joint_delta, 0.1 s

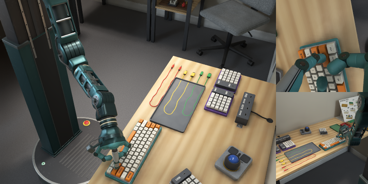R joints 23 15 70 -31 -28 -144, 550 -242 850, 30 -23 -93, -72 58 -38, 10, tips 0 1 152, 17 10 113, -17 10 113. Torso joints 779. Base. Camera 959 -689 1784, -42 60 -69, 82 57 0

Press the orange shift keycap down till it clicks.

R499520415421550587499t500499500i500500500m500500499 B500500500
